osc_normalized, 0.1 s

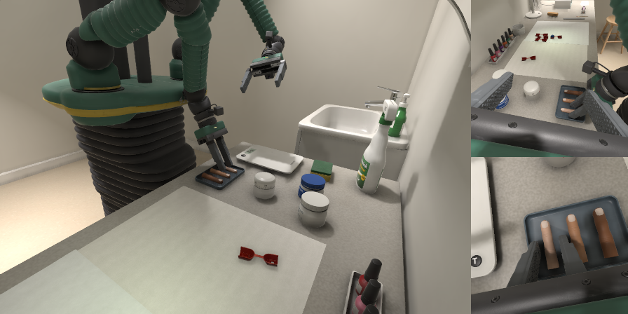R 379 -6 23, 50 -4 -87, -7 -100 0, 31. L 433 115 280, 16 -86 -48, -97 -3 -26, 110. Camera 730 -629 379, -41 81 -41, 88 47 4

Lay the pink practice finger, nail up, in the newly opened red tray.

[-0.001, 0.000, -0.003, 0.000, 0.000, 0.000, 0.50, 0.000, 0.000, 0.000, 0.000, 0.000, 0.000, -1.00]
